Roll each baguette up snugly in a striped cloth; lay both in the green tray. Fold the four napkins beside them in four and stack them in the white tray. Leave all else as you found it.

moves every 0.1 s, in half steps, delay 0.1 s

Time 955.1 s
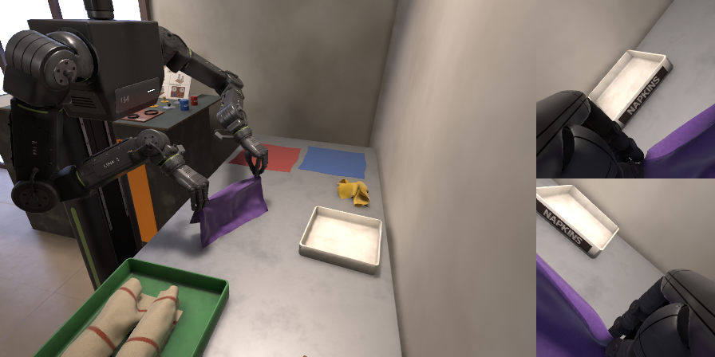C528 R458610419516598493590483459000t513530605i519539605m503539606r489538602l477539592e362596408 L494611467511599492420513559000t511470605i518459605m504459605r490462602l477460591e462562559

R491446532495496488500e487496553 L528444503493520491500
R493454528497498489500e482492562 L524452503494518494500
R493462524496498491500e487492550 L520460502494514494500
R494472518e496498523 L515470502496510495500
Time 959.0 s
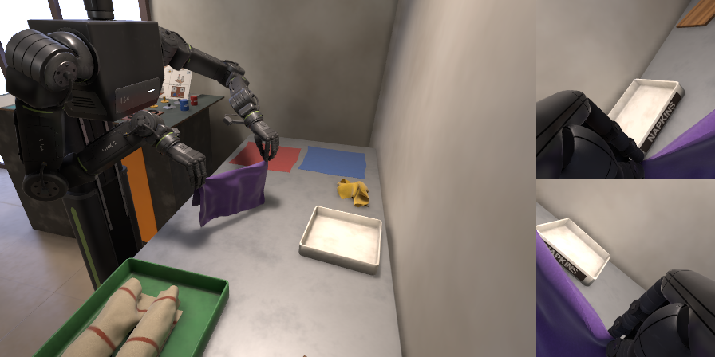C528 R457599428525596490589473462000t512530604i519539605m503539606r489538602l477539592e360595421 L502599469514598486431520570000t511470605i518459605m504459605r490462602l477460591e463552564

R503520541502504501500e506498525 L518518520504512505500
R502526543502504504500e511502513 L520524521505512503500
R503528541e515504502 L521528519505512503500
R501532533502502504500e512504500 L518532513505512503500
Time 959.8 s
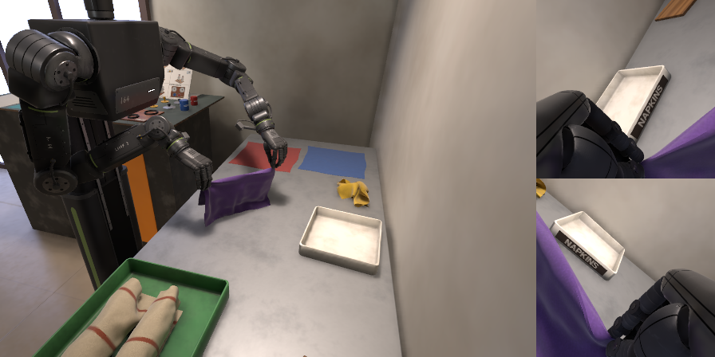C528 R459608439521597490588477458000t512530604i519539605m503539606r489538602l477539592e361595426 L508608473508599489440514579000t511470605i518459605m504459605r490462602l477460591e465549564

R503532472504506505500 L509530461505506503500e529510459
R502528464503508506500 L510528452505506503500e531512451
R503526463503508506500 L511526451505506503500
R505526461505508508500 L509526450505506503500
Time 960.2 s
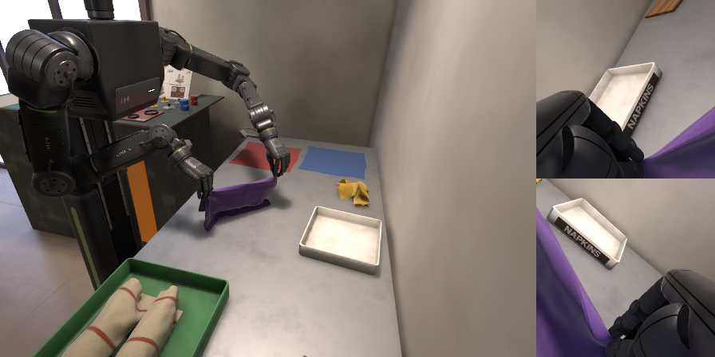C528 R459614435518598491587480455000t512530604i519539605m503539606r489538602l477539592e362595425 L510614468506599491443511581000t512470605i518459605m504459605r490462602l477460591e469552558

R505528461505508508500 L509528450505506503500
R503530463505508508500 L509530450505506503500
R502532464503508506500 L511530451505506503500
R502532464504508505500 L511530451506506501500
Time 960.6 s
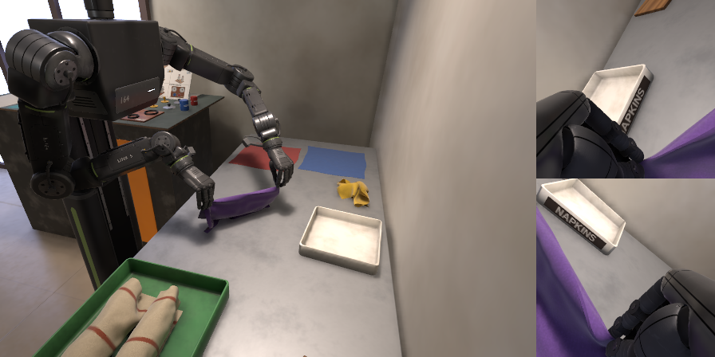C528 R460619429513599493586485451000t512530604i519539605m503539606r489538602l477539592e363595423 L512619460503600494445507584000t512470605i518459605m504459605r490462602l477460591e473554549

R503534463504508505500 L510530452506506501500
R503534463505506508500 L508532451506506501500
R503532463505506508500 L510532452503506502500
R505532464503508506500 L510532452503506502500
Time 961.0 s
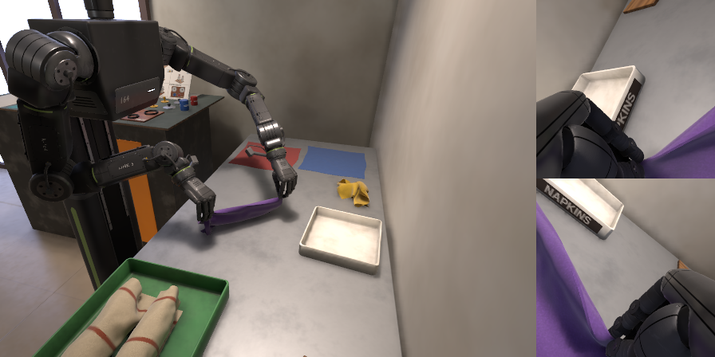C528 R461625423509599495584490447000t512530604i519539605m503539606r489538602l477539592e364596421 L514625452502600498449503586000t512470605i518459605m504459605r490462602l477460591e476557539

R504532465503508506500 L510532452503506502500
R504532465503508506500e515506483 L510532452506506501500
R502532464505508508500 L510532452506506501500
R503530463506508506500 L511530451506506501500
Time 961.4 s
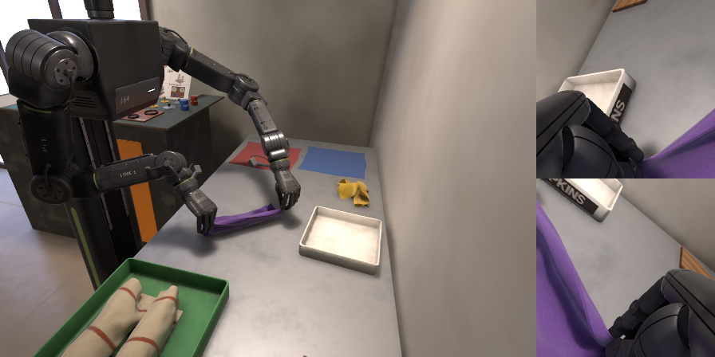C528 R462631417505600497582494443000t512530604i519539605m503539606r489538602l477539592e366597419 L516631444500600500452500588000t512470605i518459605m504459605r490462602l477460591e478559528

R503528463506508506500 L511528451505506503500
R505526464504508505500 L511524451505506503500
R505522464503508506500 L510520452506506501500
R505518468503506506500 L508516456
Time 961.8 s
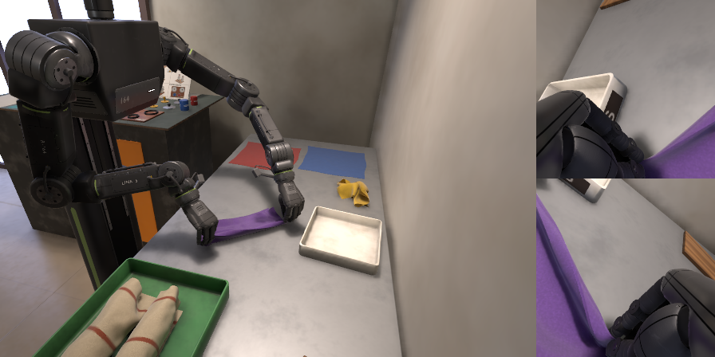C528 R463636411501600500579499439000t512530604i519539605m503539606r489538602l477539592e368597416 L518636436498600503455496589000t512470605i518459605m504459605r490462602l477460591e479561516

R502514473504506505500 L505514464504504500500
R502510480 L505510473
R501506487501504503500 L503506483
L501502491
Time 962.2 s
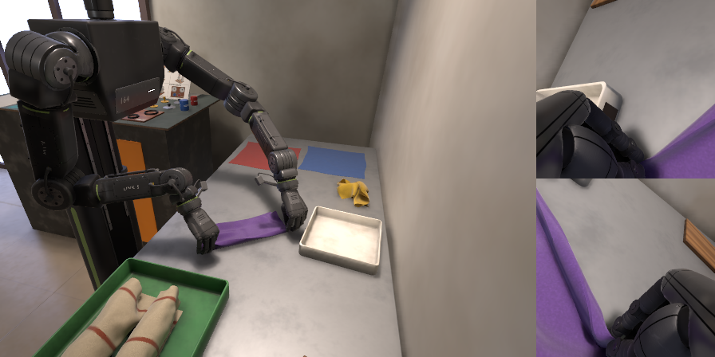C528 R464639406498600502577503436000t512530604i519539605m503539606r489538602l477539592e370598415 L519639429497600506457493590000t512470605i518459605m504459605r490462602l477460591e478562506

hold
R498500499500500500500 L498498499
hold
hold
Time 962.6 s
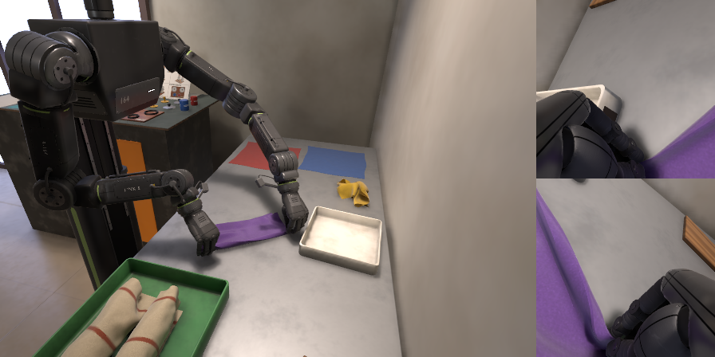C528 R464639405497600502577503436000t512530604i519539605m503539606r489538602l477539592e371598414 L520639428497600506457493590000t512470605i518459605m504459605r490462602l477460591e477562504

hold
hold
L499498502
R498498503
L498498503
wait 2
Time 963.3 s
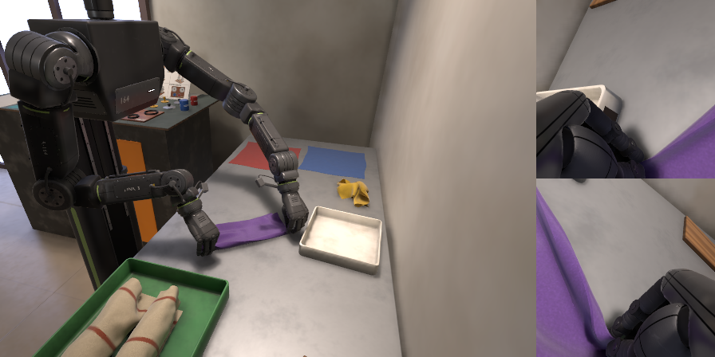C528 R464639405497600502577504436000t512530604i519539605m503539606r489538602l477539592e371598414 L520639428497600506457493590000t512470605i518459605m504459605r490462602l477460591e477562504

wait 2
Rt503522491i497489495m501495497r500502500l500502500 Lt503477490i498512494m500504497r499499500l499499501
Rt501510496i499501499m501505499r499509501l498509501 Lt502489496i500501499m499496499r499492501l498492501
Rt500495500i500514502m500516500r499517500l499518501 Lt501503499i500489500m499488500r499486501l499485501
Rt500489500i500516501m500517500r500517500l500518500 Lt501508500i499486500m500487500r500486500l500484500
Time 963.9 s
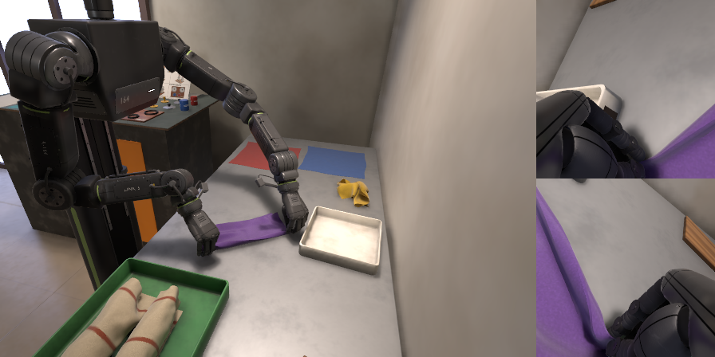C528 R464639405497600502577504436000t512531604i519540605m503540605r489541603l476542592e371598414 L520639428497600506457493590000t512470604i520459605m504458605r489459602l476458592e477562504

Rt501487500i499519500m501514500l501510499 Lt501512501i499485500m500488501r501492499
Rt500493500i499513499m501507500r501506500l501505499 Lt500507501i499492500m500494501r501494499l501494499
Ri499505499l501502500 Lr500496500
hold
